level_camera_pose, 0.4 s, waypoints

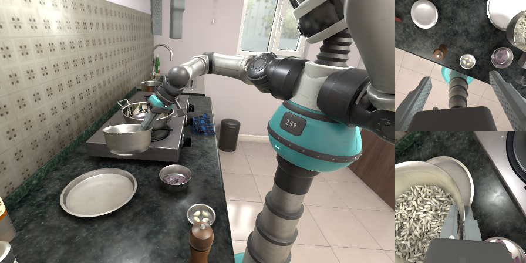R -167 329 643, -53 85 -7, 50 37 78, 6. L -52 2 376, 0 100 0, -46 0 89, 80. Camera 529, 3 44 90, 100 -8 0
R458582411447585493550537578006 L487500344500600500454500589080

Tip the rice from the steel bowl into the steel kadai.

R460577420451586489569546556000
